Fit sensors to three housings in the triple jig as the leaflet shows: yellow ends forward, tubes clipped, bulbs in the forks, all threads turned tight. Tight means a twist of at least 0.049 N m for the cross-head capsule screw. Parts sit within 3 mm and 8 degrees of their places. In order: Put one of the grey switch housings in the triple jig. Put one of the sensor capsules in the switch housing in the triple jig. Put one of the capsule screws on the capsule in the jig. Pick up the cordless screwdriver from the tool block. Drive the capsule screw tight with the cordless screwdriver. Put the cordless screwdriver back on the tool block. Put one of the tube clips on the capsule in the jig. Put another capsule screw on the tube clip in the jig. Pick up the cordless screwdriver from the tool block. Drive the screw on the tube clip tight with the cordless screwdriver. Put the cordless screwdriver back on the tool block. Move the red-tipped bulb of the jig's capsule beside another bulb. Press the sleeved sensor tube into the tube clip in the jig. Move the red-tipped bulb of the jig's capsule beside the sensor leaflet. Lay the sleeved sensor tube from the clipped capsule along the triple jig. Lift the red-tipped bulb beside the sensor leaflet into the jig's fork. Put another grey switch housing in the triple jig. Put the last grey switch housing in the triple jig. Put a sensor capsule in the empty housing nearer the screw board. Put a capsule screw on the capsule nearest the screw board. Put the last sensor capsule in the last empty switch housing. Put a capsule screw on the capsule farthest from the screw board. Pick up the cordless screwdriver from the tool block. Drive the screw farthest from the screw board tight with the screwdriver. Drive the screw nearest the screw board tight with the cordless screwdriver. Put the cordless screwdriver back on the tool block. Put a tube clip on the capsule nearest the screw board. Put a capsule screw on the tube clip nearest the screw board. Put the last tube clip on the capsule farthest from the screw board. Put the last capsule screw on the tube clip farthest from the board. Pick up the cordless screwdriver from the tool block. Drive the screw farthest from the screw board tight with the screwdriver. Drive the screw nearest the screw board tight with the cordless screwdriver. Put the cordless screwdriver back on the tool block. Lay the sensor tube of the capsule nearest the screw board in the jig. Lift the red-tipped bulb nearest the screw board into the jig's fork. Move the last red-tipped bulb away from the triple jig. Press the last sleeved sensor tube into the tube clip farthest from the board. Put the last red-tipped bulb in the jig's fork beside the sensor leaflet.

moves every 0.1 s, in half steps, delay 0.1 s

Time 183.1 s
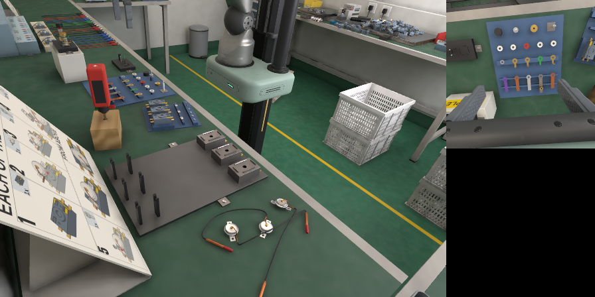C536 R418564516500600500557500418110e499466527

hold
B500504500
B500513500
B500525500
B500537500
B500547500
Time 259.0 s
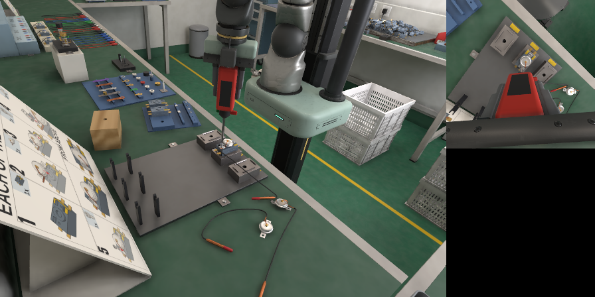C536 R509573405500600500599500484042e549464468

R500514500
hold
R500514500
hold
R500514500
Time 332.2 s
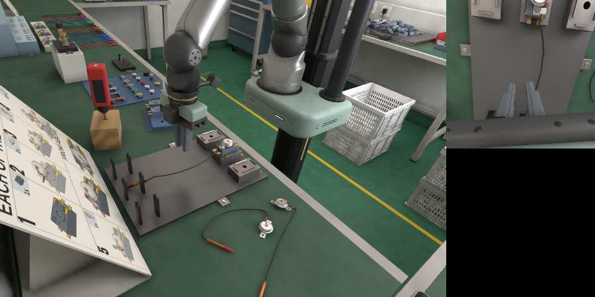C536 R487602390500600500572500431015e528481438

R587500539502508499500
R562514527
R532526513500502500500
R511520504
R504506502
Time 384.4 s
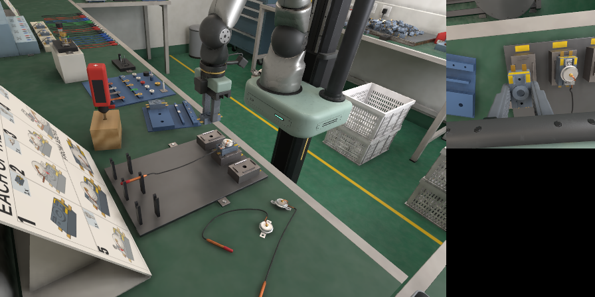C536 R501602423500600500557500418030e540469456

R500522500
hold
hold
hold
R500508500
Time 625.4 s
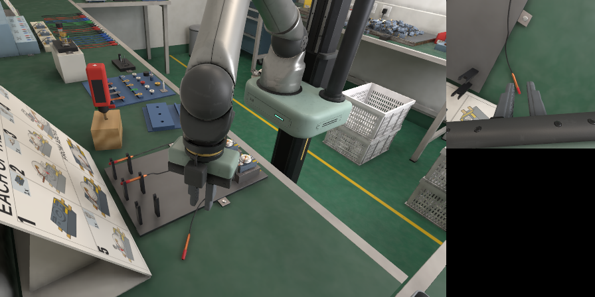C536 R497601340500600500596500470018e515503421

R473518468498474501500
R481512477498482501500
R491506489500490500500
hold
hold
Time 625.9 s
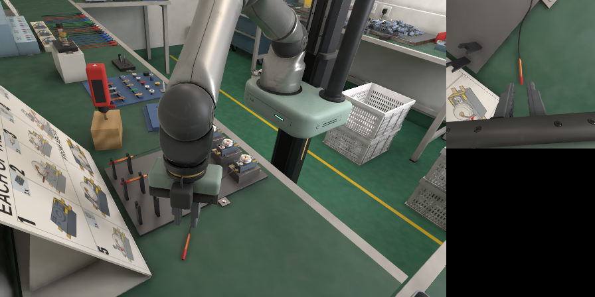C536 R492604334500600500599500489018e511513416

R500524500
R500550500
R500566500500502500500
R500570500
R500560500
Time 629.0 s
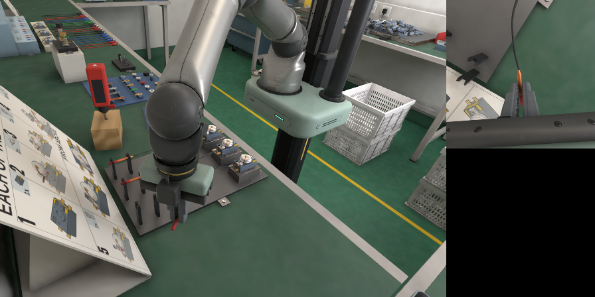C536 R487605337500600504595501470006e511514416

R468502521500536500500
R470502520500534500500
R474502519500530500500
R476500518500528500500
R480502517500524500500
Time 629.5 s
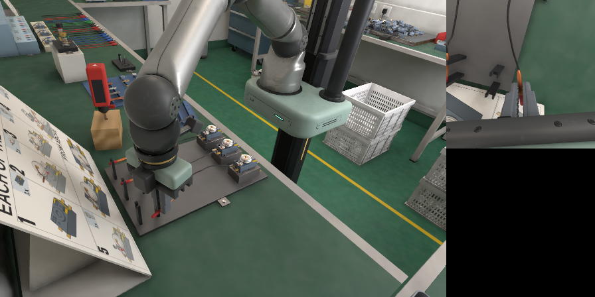C536 R479605342502600503581501442006e508512419

R483502514500520500500
R485502513500518500500
R483502511500518500500
R482502513500518500500
R483500514499518498500
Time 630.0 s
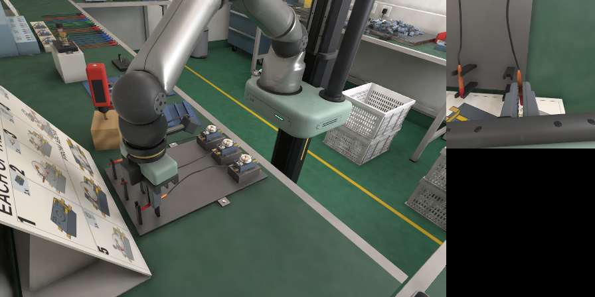C536 R474606346502600503568501427006e507512420

R483500514500518500500
R485504513500518500500
R492514506500512500500
R497522503
R500524500
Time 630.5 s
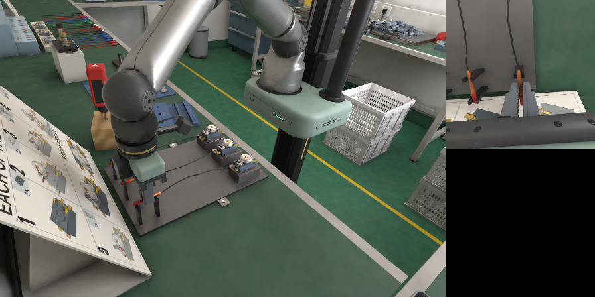C536 R471608349503600502557500418006e505511422

R500520500
R500512500
hold
hold
R500504500500500500510
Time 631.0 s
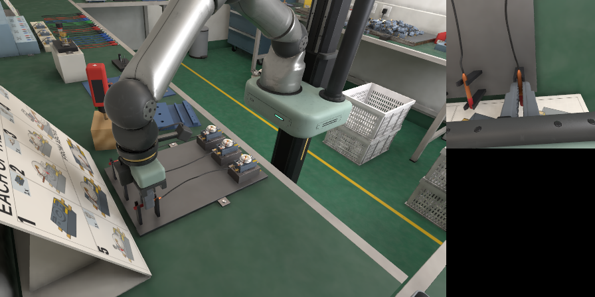C536 R470611349503600502557500418006e505513421

R500504500500500500509
hold
hold
hold
hold
R500484500
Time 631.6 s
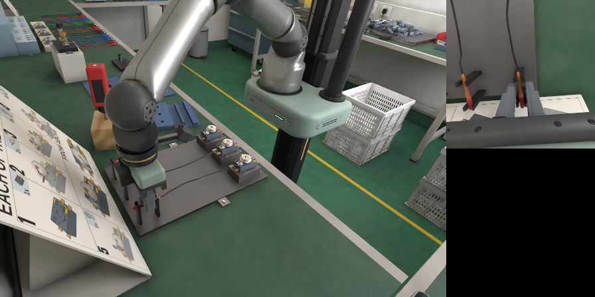C536 R470611349503600502557500418015e505513421

R500468500
R500456500
R503450503
R518442524
R533434546e518428550
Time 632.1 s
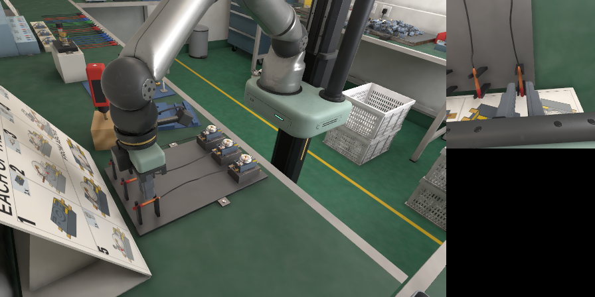C536 R471601350503600502557500418015e506509423

R542430559
R544436565500500500500
R546436568498500501500
R549436568498500501540
R548436570500500500540
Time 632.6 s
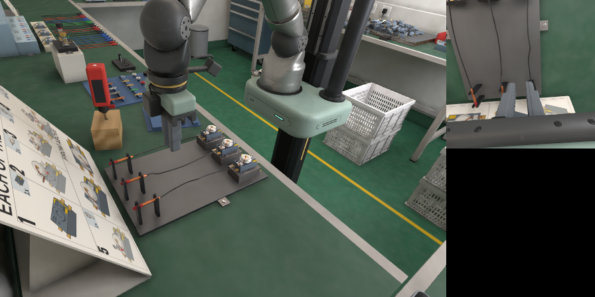C536 R483582367501600501557500418015e515487439

R546436568500500500540
R548436567500500500540
R550434565500500500540
R545436566500500500524
R543440563
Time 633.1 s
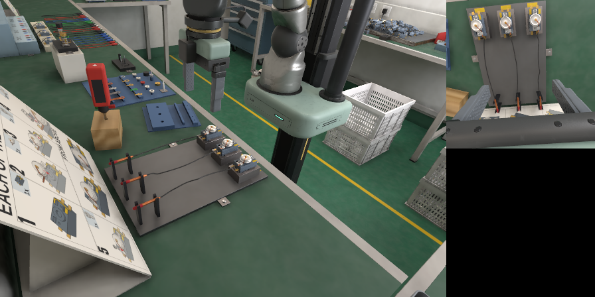C536 R496565386500600499557499418100e532471458

R535454549
R524468532
R511484517
hold
R500500500
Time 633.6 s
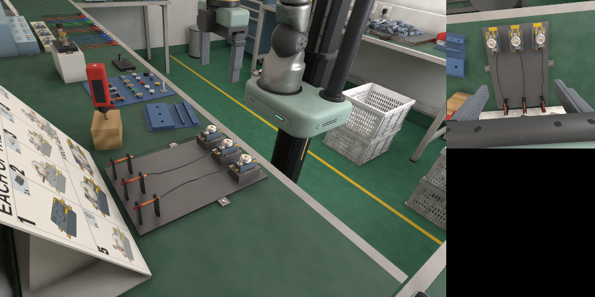C536 R503555396500600499557499418100e545465469

hold
hold
hold
hold
hold
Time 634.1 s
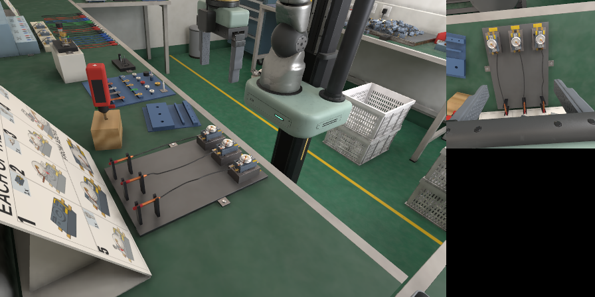C536 R503555396500600500557499418100e545465469

hold
hold
hold
hold
hold
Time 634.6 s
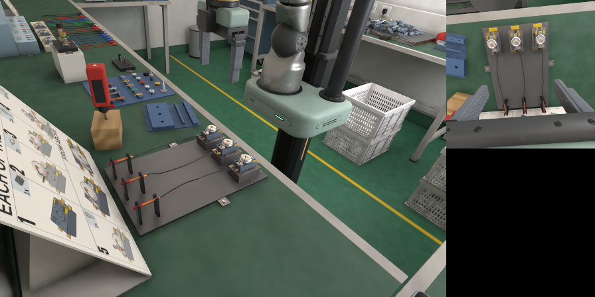C536 R503555396500600500557499418100e545465469

done
